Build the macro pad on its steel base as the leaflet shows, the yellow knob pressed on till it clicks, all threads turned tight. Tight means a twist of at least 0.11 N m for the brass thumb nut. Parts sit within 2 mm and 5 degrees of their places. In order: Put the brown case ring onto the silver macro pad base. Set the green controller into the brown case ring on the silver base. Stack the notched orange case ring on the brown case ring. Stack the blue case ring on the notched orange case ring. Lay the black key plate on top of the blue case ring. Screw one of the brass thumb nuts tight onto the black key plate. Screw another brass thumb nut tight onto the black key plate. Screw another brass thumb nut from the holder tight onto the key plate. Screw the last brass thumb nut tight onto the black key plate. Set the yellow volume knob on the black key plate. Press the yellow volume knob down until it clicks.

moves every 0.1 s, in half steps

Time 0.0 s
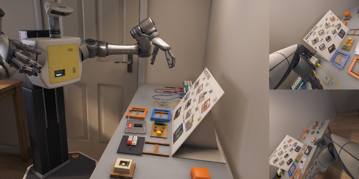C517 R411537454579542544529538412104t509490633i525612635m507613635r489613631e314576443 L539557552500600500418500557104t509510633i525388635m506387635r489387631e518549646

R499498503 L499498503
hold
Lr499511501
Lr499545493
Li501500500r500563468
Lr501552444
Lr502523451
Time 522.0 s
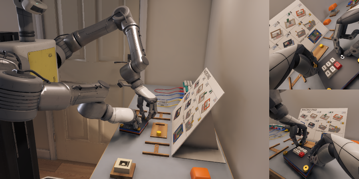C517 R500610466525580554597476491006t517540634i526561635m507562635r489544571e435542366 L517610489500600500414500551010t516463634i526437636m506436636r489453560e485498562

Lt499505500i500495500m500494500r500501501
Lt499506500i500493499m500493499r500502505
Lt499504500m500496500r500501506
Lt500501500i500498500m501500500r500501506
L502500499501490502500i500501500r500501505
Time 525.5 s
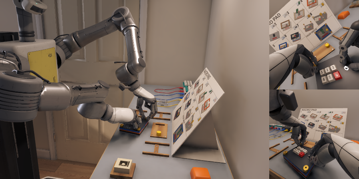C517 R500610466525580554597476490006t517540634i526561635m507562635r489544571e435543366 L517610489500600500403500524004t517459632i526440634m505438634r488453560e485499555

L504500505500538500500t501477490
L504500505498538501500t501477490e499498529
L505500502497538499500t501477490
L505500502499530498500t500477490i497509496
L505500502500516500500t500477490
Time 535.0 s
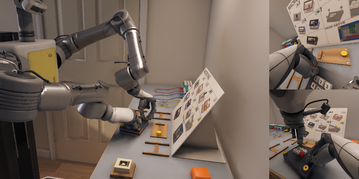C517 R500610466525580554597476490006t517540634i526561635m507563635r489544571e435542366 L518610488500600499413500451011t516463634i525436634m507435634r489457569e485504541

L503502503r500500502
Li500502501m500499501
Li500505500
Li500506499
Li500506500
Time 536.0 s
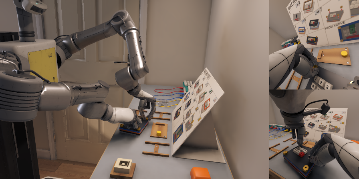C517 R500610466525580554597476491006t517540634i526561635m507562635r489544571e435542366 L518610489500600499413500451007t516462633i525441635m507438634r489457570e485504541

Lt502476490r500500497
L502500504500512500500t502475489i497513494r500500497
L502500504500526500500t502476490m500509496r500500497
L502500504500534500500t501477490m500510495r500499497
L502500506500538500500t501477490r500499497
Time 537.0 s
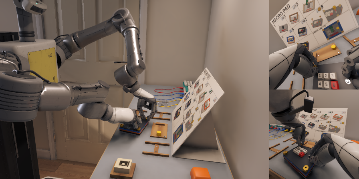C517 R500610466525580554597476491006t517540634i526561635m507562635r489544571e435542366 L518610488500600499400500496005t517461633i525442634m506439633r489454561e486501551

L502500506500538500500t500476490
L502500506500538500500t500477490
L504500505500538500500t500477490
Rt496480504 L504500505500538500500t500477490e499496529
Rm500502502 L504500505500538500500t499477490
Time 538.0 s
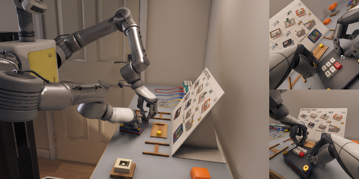C517 R500610466525580554597476490006t517540634i526561635m507562635r489544571e435543366 L517610489500600500414500551005t517460633i526440635m506440633r489454560e485500564

Lt498477490
L501500502500500500500t498477490
Rm499501502 Lt498477490
Lt498477490
Lt498478490
L501500502500500500500t498478490
Lt498478491
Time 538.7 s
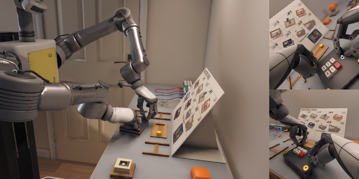C517 R500610466525580554597476490006t517540634i526561635m507562635r489544571e435542366 L517610489500600500414500551005t517460632i526440635m506438633r489454560e485500564

Lt498478491
Lt498478491
Lt497478491
Rm500502502 Lt498487496i498508497m500505498
Rt497481503 Lt500499500i500501500m500501500
Lt500500499i500499500m500499500
Lt500500499
L500502500t500500499i499500499m500499499
Li500500499m500499500
Lt500503500i500497500m500496500
Li500497500m500496500
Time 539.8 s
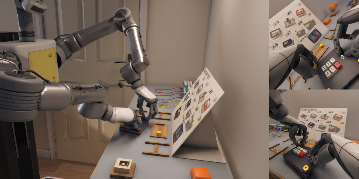C517 R500610466525580554597476490006t517540634i526561635m507562635r489544571e435542366 L517610489500600500414500551011t516463632i527436635m506435634r489454560e485500564

R498524501t496478503i500503500m499505502 L502492499i500497500
R499508503m499506502e499518498 L503478501500502500500t500501501i500496500m500499501r500502504
R499492503t496477503e496514495 L508466493498500496500t500502501i499497500m500499501r500503507
R499474503m500507502e497496497 L512464476494498490500m500499501r500503507
R492462497498502501500m500506501e494470496 L519470456486496482500t499504501i499497501m500497501r500501506
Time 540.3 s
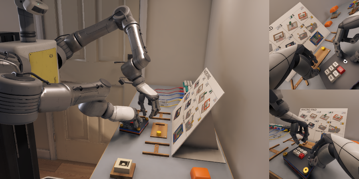C517 R500608466524581554597478490027t514523637i526564635m506567637r489544571e434543366 L520605487502600498414503551019t516467633i526432635m506432634r489457567e484496564

R482456488496504502500t500501500m501500499 L528482435481494475500r500500504
R468460470491510504500t502512498i500502500 L535494421478492472500i500498500
R451464449483516505500i500506500m500502499 L538500413477492470500
R439472434479522506500t501504498i500509500m500506499 L534506424478494472500r500500501
R434474428477526507500 L525508445483496479500
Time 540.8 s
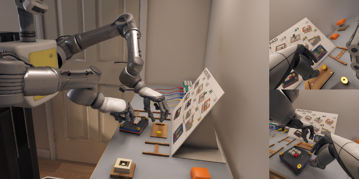C517 R491598456527587542596479482025t515529635i526570635m507570636r489544571e426532362 L529603467524595482415530543025t515470634i526429635m506429635r489457571e489508555

R440478438479524506500 L515506468488496486500
R456482455484518504500
R472490473490510502500 L499502498497500497500
R487496488494504502500
hold
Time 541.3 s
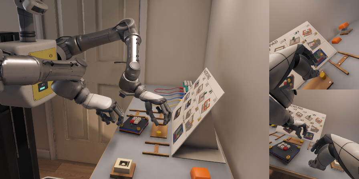C517 R482595444529591528593479471030t515528634i526574635m507574635r489544571e419526359 L531604463530593478416537540025t515470634i526429635m506429635r489457571e490513553

hold
hold
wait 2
L497498503
L497496503
L497496503
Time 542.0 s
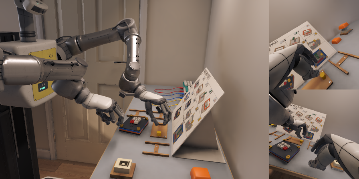C517 R482595444529592528594480471030t515528634i526574635m507574635r489544571e419526359 L531604463531593477416537540025t515470634i526429635m506429635r489457571e490513553

hold
hold
L499502503505500507500
L498508501512502513500
L497512499517502521500
L497512499521502526500
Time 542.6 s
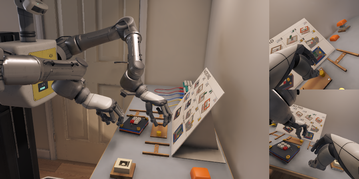C517 R482595445529592528594480471030t515528634i526574635m507574635r489544571e419526359 L531606463523596484414528543025t515470634i526429635m506429635r489457571e489510550

L497512499523504530500e485474458
L497512499520504529500
L499510498516502524500
L498512501509502518500
L496518502504502509500
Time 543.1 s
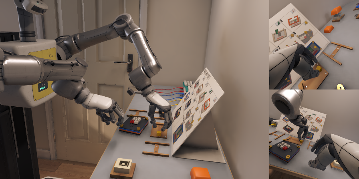C517 R482595444529592528594480471030t515528634i526574635m507574635r489544571e419526359 L530609463501600500412501548025t515470634i526429635m506429635r489457571e488508544

L494522502
L493526503
L494524502
hold
L499504503
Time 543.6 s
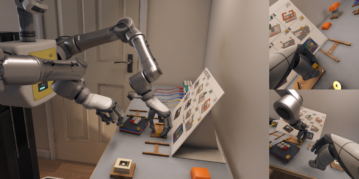C517 R482595444529592528594480471030t515528634i526574635m507574635r489544571e419526359 L529615463500600500412500548025t515470634i526429635m506429635r489457571e489512542

L499498503
hold
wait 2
Lt501496500i500503500m500503500
Lt501495500i500504500m500505500
Lt501495500i500504500m500505500
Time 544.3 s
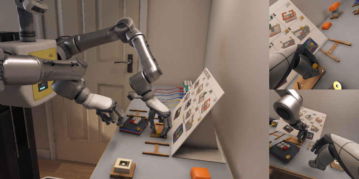C517 R482595444529592528594480471030t515528634i526574635m507574635r489544571e419526359 L529615463500600500412500548018t516466634i526432635m506433635r489457571e489512542

Lt501496500i500504500m500505500
Lt501496500i500504500m500505500
Lt500501500i500505500m501500500
Lt500495499i500501500m500502499
Lt501487496i499504498m500505497r500499498
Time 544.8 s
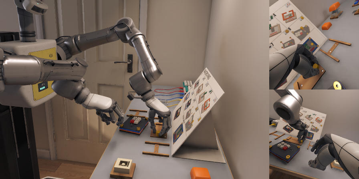C517 R482595444529592528594480471030t515528634i526574635m507574635r489544571e419526359 L529615463500600500412500548014t516465635i526435636m507435636r489457571e489512542

Lt502480493i498506497m499508496r500500497
Lt501486496i499506498m500507497r500500497
Lt501487496i499507498m500508497r500500497
Lt501487496i499508498r500500497
Lt501486496r500500497
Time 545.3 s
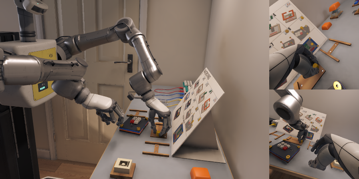C517 R482595444529592528594480471030t515528634i526574635m507574635r489544571e419526359 L529615463500600500412500548012t516463634i526435635m507436635r489457566e489512542

Lt501485496r500499497
Lt501485495r500499497
L499492503t501484494r500499497
L499480503t501484494i498508497m499508496r500499497e497492499
L494466502t501484494m499509496
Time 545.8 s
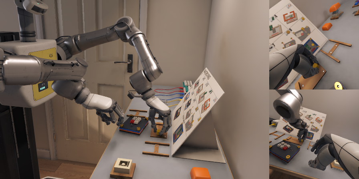C517 R482595445529592528594480471030t515528634i526574635m507574635r489544571e419526359 L529613463500600500412500548011t516463634i526435635m507436635r489455561e488511543

L491454504500502500500t501484495r500499499
L476446510500504500500t501483495r500499499
L452438515500506500500t501483495
L425444524500508500500t501483494
L407460527500508500500t502481493i498510497m500509496
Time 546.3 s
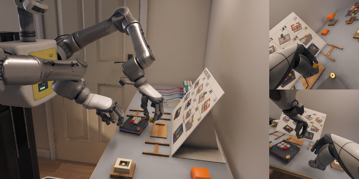C517 R482595445528592528594480471030t515528634i526574635m507574635r489544571e419526359 L518600466501600500415501552011t516463634i526435635m506436635r489454560e484499548

L400482530501508502500t502481493e477454512
L400496530503508501500t501481493
L421508523503506501500t501482493
L452522515501504502500t501482493i498510496
L478524509t501482493
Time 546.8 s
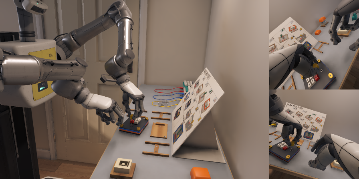C517 R482595444529592528594480471030t515528634i526574635m507574635r489544571e419526359 L500601471500600500418500557011t516463634i526435635m507436635r489454560e480491550

Lt501481493
L496502502t501481494
Lt501481494
Lt501481494
Lt501481493
L499500503t501481493
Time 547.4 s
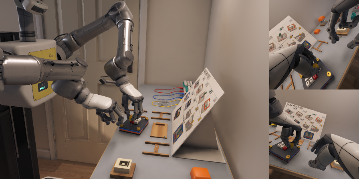C517 R482595444529592528594480471030t515528634i526574635m507574635r489544571e419526359 L500602471500600500418500557011t516463634i525435635m507436635r489454560e481492549

L500510504t501481493
L502520504t501481493
L502522504499500498500t501481493
L500518504t501481493
L497512503t501481493
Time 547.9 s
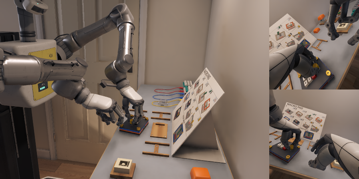C517 R482595444529592528594480471030t515528634i526574635m507574635r489544571e419526359 L500606471500600500418500557011t516463634i525435635m507436635r489454560e483495549

L496510502t501481493
L498512501t501482493
L499514503t501481493
L499514503t501481493
Lt501481494i499508498
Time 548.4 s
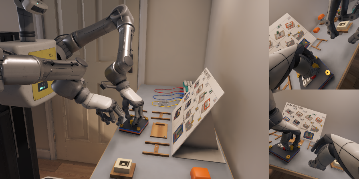C517 R482595445529592528594480471030t515528634i526574635m507574635r489544571e419526359 L500607471501600500417501556011t516463634i525436634m507436635r489454560e483497548

Lt501481494
Lt501481494
Lt501481493
L494504502502500495500t501481493
L492500501504500488500t501481493
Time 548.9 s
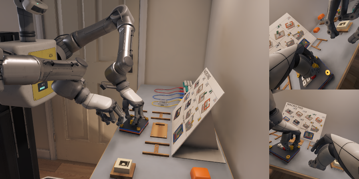C517 R482595445529592528594480471030t515528634i526574635m507574635r489544571e419526359 L500608471502600500418502557011t516463634i526436635m507436635r489454560e483497548

L492502501502500484500t501481493
L492502501501502482500t501481494i498508497
L493504503503500481500t501481494
L494504500504500483500t500481494
Lt500482493
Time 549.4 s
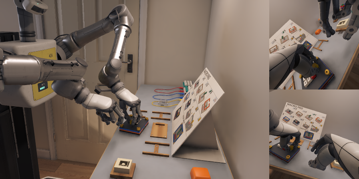C517 R482595445529592528594480471030t515528634i526574635m507574635r489544571e419526359 L500607471516599502419512557011t516463634i526436635m507436635r489454560e482497543

L496502502500500496500t501481493
Lt501481493e500500494
Lt501481493
Lt500481493
Lt500481493
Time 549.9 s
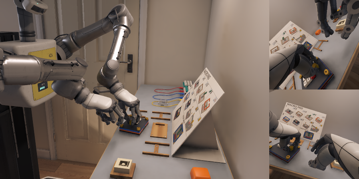C517 R482595444529592528594480471030t515528634i526574635m507574635r489544571e419526359 L499608471518598503419514557011t516463634i526436635m507436635r489454560e482497541

L501502502t500481493
L499504503t500481493
L499506503t500481493
Lt500481493
L501502502t500487496i499506498m500507498
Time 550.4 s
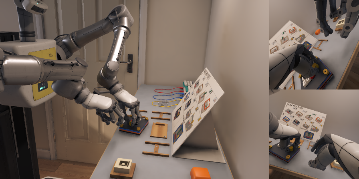C517 R482595444529592528594480471030t515528634i526574635m507574635r489544571e419526359 L499609471518598503419513557011t516463634i526436635m507436635r489454560e482497541

Lt500485495
Lt500483495i498507498m499508497
Lt500481493i498508497m499510495
Lt500485495i499506498m500507497
Lt500495498i500502499m501502499
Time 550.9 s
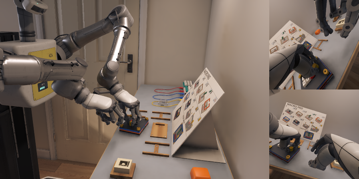C517 R482595444529592528594480471030t515528634i526574635m507574635r489544571e419526359 L499609471518598503419513557011t516463634i526436635m506436635r489454560e483497541

Lt500501500i500499500m501499500
Lm500499500
Li500499500m500499500
Lt500500499i500499500m500499500
Lt500502500i500496500m500497500
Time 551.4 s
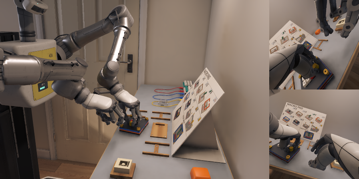C517 R482595445529592528594480471030t515528634i526574635m507574635r489544571e419526359 L500609471518598503419514557015t516466634i526434635m507434636r489454560e483497541

Lt499505500i500494500m500493500r500501503
Lt499505500m500495500r500502506
Lt500503500r500502508
L497496503r500502507
L497480503r500501505
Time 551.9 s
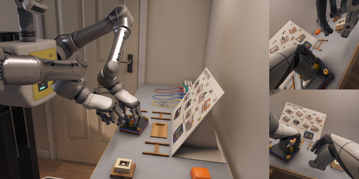C517 R482595444529592528594480471030t515528634i526574635m507574635r489544571e419526359 L500609471518598503419514557026t515471634i526428635m507428636r489456568e483497541

L500464504497500499500
L500462506488502498500
L499474509477502496500
L501484513468502496500
L500484511466504496500
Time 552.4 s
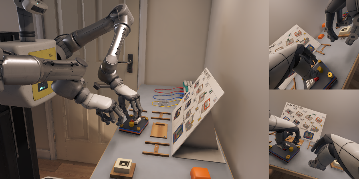C517 R482595444529592528594480471030t515528634i526574635m507574635r489544571e419526359 L500602471520597489420523555026t515471634i526428635m507428636r489457571e484496551

L499486509471504497500r500500501
L498490505479502496500
hold
L499498503
hold
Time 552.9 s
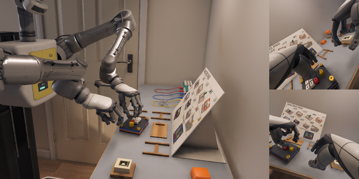C517 R482595444529592528594480471030t515528634i526574635m507574635r489544571e419526359 L500600472522594474422533553026t515471634i526428635m507428636r489457572e487502560

hold
L499498503498500501500i499499501
Lt501493500i501487502m500494501r500500501
Lt505470496i502461498m500469505r500501517
Lt511445483i503439485m499435496r497472551
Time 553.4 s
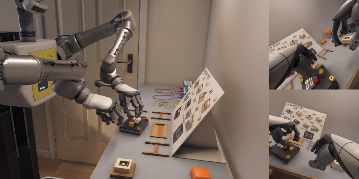C517 R482595445529592528594480471030t515528634i526574635m507574635r489544571e419526359 L500600472522594474421533552030t517461634i527411637m507418639r489458576e487502561

Lt513437469i502436470m498423478r493417550
Lt510454471i500463478r493395516
Lt505480485i499484487m498477484r496422484
Lt501494495i500494494m499490491
Lt500501500i496507507m499503502r499491492
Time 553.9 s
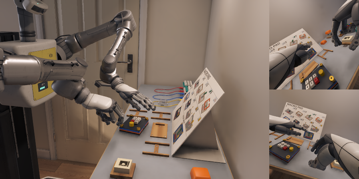C517 R482595444529592528594480471030t515528634i526574635m507574635r489544571e419526359 L500600472522594474421533552038t530399605i528349609m505339616r482350611e487502561

Lt498511499i490539525m499548521r500520513
Lt496530494i490575529m500598504r504576515
Lt493548487i494580516m502599462r507602478
Lt495540486i501560500m503559449r507577449
Li502531496r503529451
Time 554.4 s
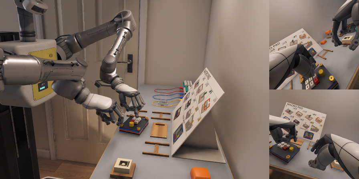C517 R482595444529592528594480471030t515528634i526574635m507574635r489544571e419526359 L500600472522594474421533552000t523443594i517435638m506451594r488453595e487502561

Lt499508493i500509498
Li500502499m500500494r500500492
L496502502t500503498i500504499
L496514502e504510488
L494528500i500502500m500500499e508520484
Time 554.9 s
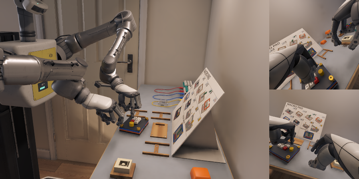C517 R482595445529592528594480471030t515528634i526574635m507574635r489544571e419526359 L500601472522594474421533552000t523452587i518448635m507453581r489457571e487503560

L496526502e508522488
L496518502e508522493
L497514503e507518495
L497514503e506514498
Re503496503 L499512503e506516498
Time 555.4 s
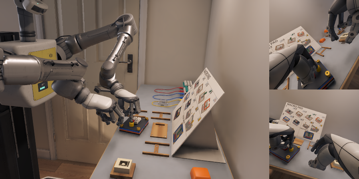C517 R482595445529592528594480471030t515528634i526574635m507574635r489544571e419526359 L500606472522594473421533552000t523452587i519450634m507453581r489457571e489507558

L498512501e506516498
Li500498501e505514496
L498512501
L498512501503500501500
L498512501
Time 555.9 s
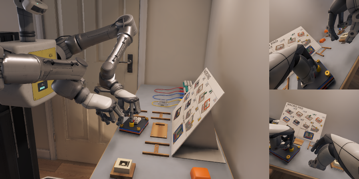C517 R482595445529592528594480471030t515528634i526574635m507574635r489544571e419525360 L500606472523594473422534552000t523452587i519449634m507453581r489457571e489508558

hold
R500496500 L500510500
R499482492498504501500 L500494500
R498466479494510502500 L498476501i499498501
R496460452491516504500 L499452503500494500500
